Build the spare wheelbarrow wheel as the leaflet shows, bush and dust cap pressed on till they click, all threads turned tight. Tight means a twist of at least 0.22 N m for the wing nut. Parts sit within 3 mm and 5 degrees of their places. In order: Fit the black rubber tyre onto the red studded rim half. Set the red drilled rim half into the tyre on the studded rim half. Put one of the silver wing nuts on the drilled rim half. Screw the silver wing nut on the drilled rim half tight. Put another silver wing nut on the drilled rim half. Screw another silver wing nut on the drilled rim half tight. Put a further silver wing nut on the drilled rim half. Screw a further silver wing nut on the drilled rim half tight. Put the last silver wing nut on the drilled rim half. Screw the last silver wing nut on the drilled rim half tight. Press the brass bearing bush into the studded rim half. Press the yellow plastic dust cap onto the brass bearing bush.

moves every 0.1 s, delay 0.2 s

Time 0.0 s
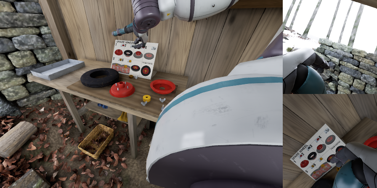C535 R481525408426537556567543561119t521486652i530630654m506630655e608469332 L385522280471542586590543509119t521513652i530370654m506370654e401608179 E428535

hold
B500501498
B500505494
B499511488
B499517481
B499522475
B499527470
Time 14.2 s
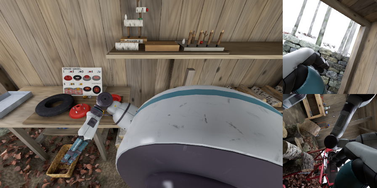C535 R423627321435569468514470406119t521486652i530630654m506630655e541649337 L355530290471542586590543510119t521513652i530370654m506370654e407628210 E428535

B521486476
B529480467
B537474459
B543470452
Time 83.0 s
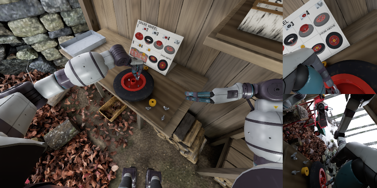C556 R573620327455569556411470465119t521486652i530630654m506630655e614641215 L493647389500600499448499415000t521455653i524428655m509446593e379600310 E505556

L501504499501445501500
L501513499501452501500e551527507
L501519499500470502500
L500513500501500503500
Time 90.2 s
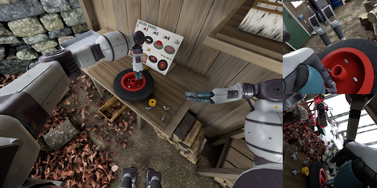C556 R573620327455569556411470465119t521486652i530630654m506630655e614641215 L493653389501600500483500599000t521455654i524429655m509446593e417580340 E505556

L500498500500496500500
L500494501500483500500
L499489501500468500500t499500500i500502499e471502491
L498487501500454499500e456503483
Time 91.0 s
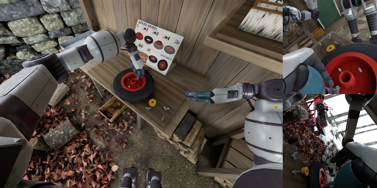C556 R573620327454569556411470465119t521486652i530630654m506630655e614641215 L493648389498600501429498571000t521454653i525431654m509446593e401581334 E505556

L501498500501454497500
L501500499501457498500e468497479
L501500498501459498500e475503481
L502499498501461498500e485522477
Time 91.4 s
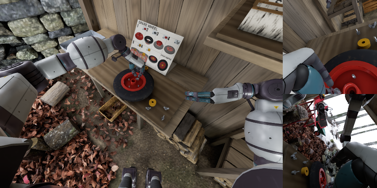C556 R573620327454569556411470465119t521486652i530630654m506630655e614641215 L493647389499600499400499505000t521455653i525428655m509446593e383583323 E505556

L502501498501461498500e497543473
L501499500501460499500e503542476
L500499500501459500500
L501500499501458500500
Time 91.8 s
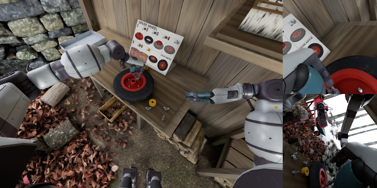C556 R573620327455569556411470465119t521486652i530630654m506630655e614641215 L494647389500600499413499450000t521455653i525428655m509446593e377590314 E505556

L501500499501454500500
L501501499501451500500
L501500500501447501500
L501502499501444501500e553531510
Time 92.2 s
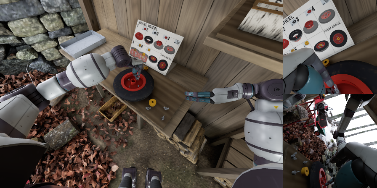C556 R573620327455569556411470465119t521486652i530630654m506630655e614641215 L493647389501600498457499410000t521455653i525428655m509446593e381602310 E505556

L502504499501449501500
L502508499501459502500
L501511500500475502500
L501514499500491502500
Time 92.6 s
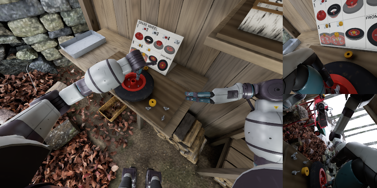C556 R573620327455570556411470465119t521486652i530630654m506630655e614641215 L493648388502600499530499405000t521455653i525428655m509446593e399615311 E505556

L500512499500509502500e489496498
L499506500501525501500
L499500501501540500500
L499500500500550500500e449474492
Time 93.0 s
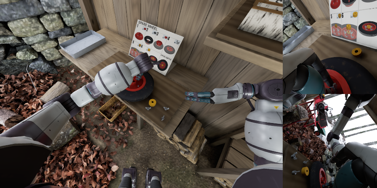C556 R573620327455569556411470465119t521486652i530630654m506630655e614641215 L494653388500600499545499411000t521455653i525428655m509446593e405618311 E505556

L499498500500554500500
L500498500499553499500
L501499500499549498500i500502499
L501499501499545498500i500503499e477469504
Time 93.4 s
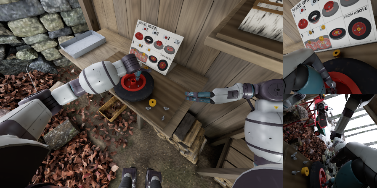C556 R573620327455569556411470465119t521486652i530630654m506630655e614641215 L493653389498600500482500402000t522456653i524427655m509446593e387608309 E505556

L500499501499543498500t497500500
L500499500499541498500i500503499
L500500500499539499500
L500501500499538499500t494500500i500505499
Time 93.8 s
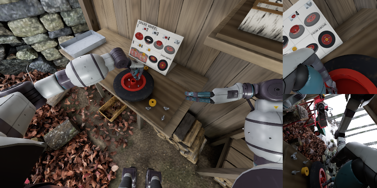C556 R573620327455569556411470465119t521486652i530630654m506630655e614641215 L493653389498600500426499433000t524455653i524427655m509446593e378596311 E505556

L501501500499537499500t492500500i501506499
L501501499499531499500t490500499i501507498
L500500499499518500500i501508498
L499500500t492499499
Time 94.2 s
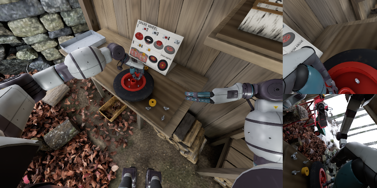C556 R573620327455569556411470465119t521486652i530630654m506630655e614641215 L493653389500600501402500480000t525456654i524425656m509446593e380591316 E505556

L499500500t491498499
L499500500500501500500i501508498
Lt491497498
Li501509497
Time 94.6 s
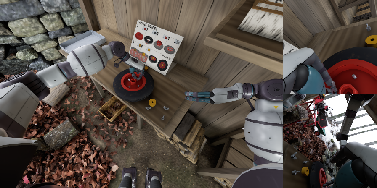C556 R573620327455569556411470465119t521486652i530630654m506630655e614641215 L493653389500600500400500495000t523457654i524426656m509446593e383591318 E505556

L500500500500504500500t491497498
L500500499500514501500t491496498i502510497
L500500499500524501500
L500501499500529500500
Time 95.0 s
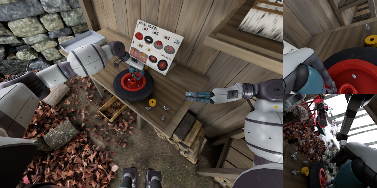C556 R573620327455569556411470465119t521486652i530630654m506630655e614641215 L493653389501600500400501497000t522457653i524427655m509446593e383592319 E505556

L500500500500527500500t491495499i502511497
L500500499499516501500t490495498
L500501499499506501500t489494498i502512496
Li502513496
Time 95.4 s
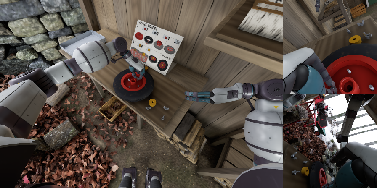C556 R573620327455569556411470465119t521486652i530630654m506630655e614641215 L493653389501600501405501532001t523457654i524426656m509446593e390592323 E505556

Lt488493497
L499501499500504501500t488492497i502514496
L499501499500513501500e510495509
L499501499500521501500t487492496i502515495
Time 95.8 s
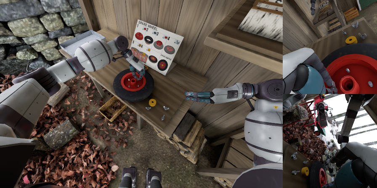C556 R573620327455569556411470465119t521486652i530630654m506630655e614641215 L494653389501600500407501536001t523457654i524426656m509446593e392591324 E505556

L499501499500525500500t487492496i503516495
L499501499499523501500
L499501499499515501500t486491495i503517494
L499501499
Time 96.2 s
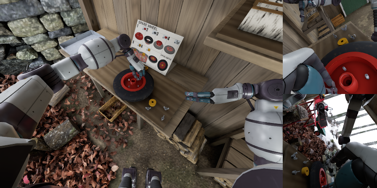C556 R573620327455569556411470465119t521486652i530630654m506630655e614641215 L493653389501600501417500556001t523457654i524426656m509446593e397590328 E505556

Lt484490496i503518494
Lt484489496i503518494
L498501499500497501500t484493496i503514494
L498501498500482501500t483493495
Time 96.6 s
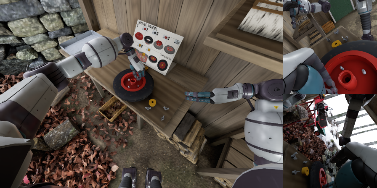C556 R573620327455569556411470465119t521486652i530630654m506630655e614641215 L494653389501600500424501565002t524458653i524426656m509446593e401589330 E505556

L498500498500468500500t483494495e468504482
L498498499500461499500i502513495
L498494500501463499500t487495496i502512495
L499488500501472499500t492495497i502511496
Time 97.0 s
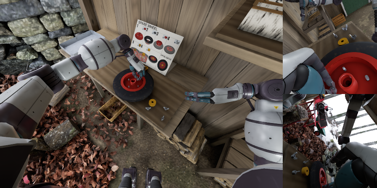C556 R573620327454569556411470465119t521486652i530630654m506630655e614641215 L493653388499600500411499545000t519457652i524427654m509446593e394590326 E505556

L500482501501482499500t497496498i502510496
L500479500500489499500t508499501i501502499
L500481499500493499500t512498502i499496502m500500498e491490498
L501484498500495499500t511506503i498487504m500500499
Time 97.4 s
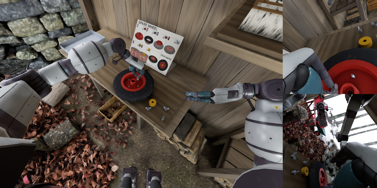C556 R573619327455569556411470465119t521486652i530630654m506630655e614641215 L493649388499600500400499506000t508453649i526436651m509446593e384590320 E505556

L502487494500495499500i498491503m500500501
L503491487500491499500t502505502i499495502
L505490481501485499500
L506493473502478499500
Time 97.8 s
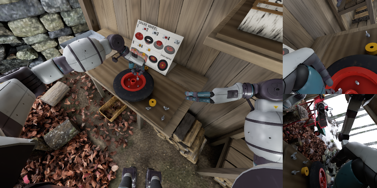C556 R573620327455569556411470465119t521486652i530630654m506630655e614641215 L494642387500600500400500495003t521458652i524425655m509446593e379587318 E505556

L508498466501473499500e480508479
L509501462501470498500e486524474
L510501461502468498500e493530474
L510502461502466499500e500531477
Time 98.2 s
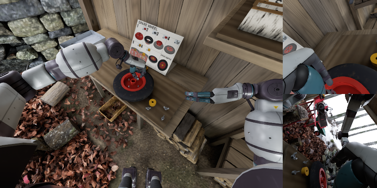C556 R573620327454569556411470465119t521486652i530630654m506630655e614641215 L496640377500600502405501468004t521459653i524425655m509446593e373587313 E505556

L511500460502464499500e509533482
L512503457502462498500e520541486
L513503454502459498500e532547489
L513504453502459499500
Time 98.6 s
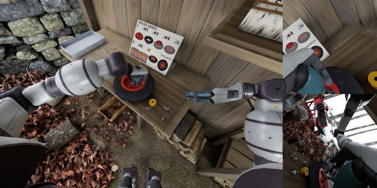C556 R573620328455569556411470465119t521486652i530630654m506630655e614641215 L500640359501600504436504423003t521459653i524425655m509446593e374605302 E505556

L513505454502461500500
L512513458501465500500
L510519465501471500500e547539487
L507524475501480501500e533527488
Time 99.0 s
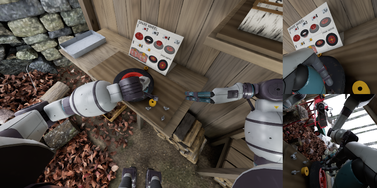C556 R573620327455569556411470465119t521486652i530630654m506630655e615641215 L504641342502600507481507402003t521459653i524425655m509446593e387620298 E505556

L504528485500488502500e518517488
L502526492499494502500
L501518497
L500511499
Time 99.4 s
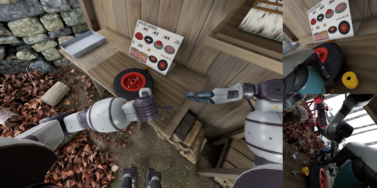C556 R573620327455569556411470465119t521486652i530630654m506630655e614641215 L507650331500600509512509401003t521459653i524425655m509446593e400632292 E505556

hold
hold
hold
L501503500
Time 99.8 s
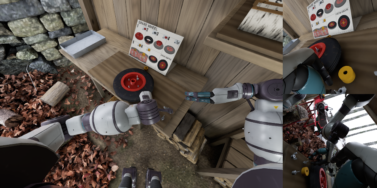C556 R573620327455569556411470465119t521486652i530630654m506630655e614641215 L507655331499600508514509401003t521459653i524425655m509446593e401634290 E505556

L501506500
L500510500
L500512500
L500511500
L500508500
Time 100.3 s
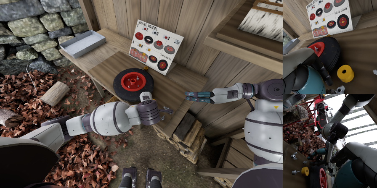C556 R573620327455569556411470465119t521486652i530630654m506630655e614641215 L508657331499600508514508401003t521459653i524425655m509446593e401634289 E505556

hold
hold
L500500499
hold
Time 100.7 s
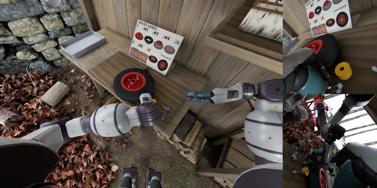C556 R573620327455569556411470465119t521486652i530630654m506630655e614641215 L508661331499600508514508401003t521459653i524425655m509446593e400635287 E505556

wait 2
Lt500495500i500504500
Lt500493500i500505500
Lt500493500i501506500
Lt500494500i501506500
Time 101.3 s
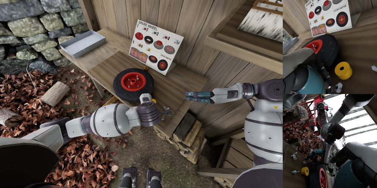C556 R573620327455569556411470465119t521486652i530630654m506630655e614641215 L508661330499600508514508401000t521455654i524428655m509446593e400635287 E505556

Lt500495500i501506500
Lt501497498i501503498m500500499
Lt501494497i501507497m500500496
Lt501493497
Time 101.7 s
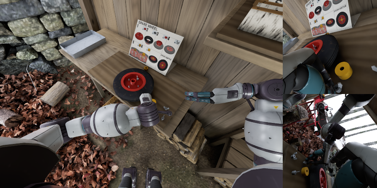C556 R573620327455569556411470465119t521486652i530630654m506630655e614641215 L508661330499600508514509401000t521452654i525431656m509446593e400635287 E505556

L500499500i501507498m500500496
L500496500t501493498m500500496
L500488500m500500496e502497507
L500479500e504496511
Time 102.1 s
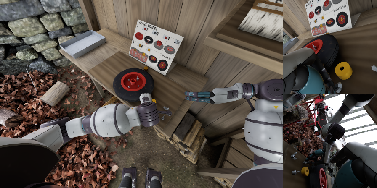C556 R573620327455569556411470465119t521486652i530630654m506630655e614641215 L508660330499600508514508401000t521451653i525432655m509446588e400635287 E505556

L500470501m500500496e505494514
L498463504500501500500
L492462510500504500500m500500496
L485469518500508501500
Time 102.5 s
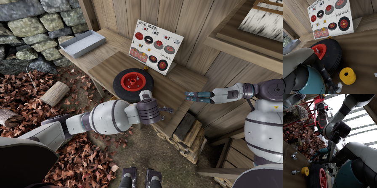C556 R573620327455569556411470465119t521486652i530630654m506630655e614641215 L507651331499600509514509401000t521451653i525432655m509446583e401633291 E505556

L477479528500512501500m500499497
L471490537500515500500e448466503
L467498541500517499500e441461496
L465501542500518499500e441459492
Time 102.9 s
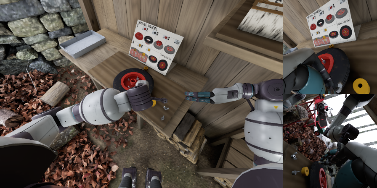C556 R573620327454569556411470465119t521486652i530630654m506630655e614641215 L499639342499600509498509400000t521451653i525432655m509445579e389622297 E505556

L465501542500519499500
L466502543500519499500
L468504541500517499500
L470508537500516499500
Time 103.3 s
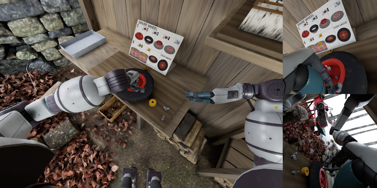C556 R573620327455569556411470465119t521486652i530630654m506630655e614641215 L487639357501600508475508404000t521451653i525432655m509445579e372610294 E505556

L476512530500512499500
L483517520501508499500
L491518511501505499500
L496513504
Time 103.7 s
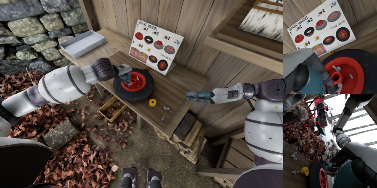C556 R573620327455569556411470465119t521486652i530630654m506630655e615641215 L477643371503600507456508410000t521451653i525432655m509445579e360598291 E505556

L499507501
hold
hold
hold
